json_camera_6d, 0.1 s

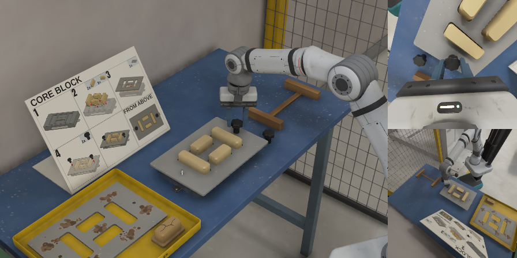R 135 -21 1771, 0 80 60, -100 1 0, 37. Base. Camera 1124, -1 -80 -59
{"arm": {"position": [0.135, -0.021, 1.771], "rotation": [0.003, 0.597, -0.802, -1.000, 0.006, 0.000], "gripper": 0.037}, "base": [0.000, 0.000, 0.000]}

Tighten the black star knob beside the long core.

{"arm": {"position": [0.135, -0.021, 1.771], "rotation": [-0.509, 0.516, -0.689, -0.860, -0.300, 0.412], "gripper": 0.000}, "base": [0.000, 0.000, 0.000]}
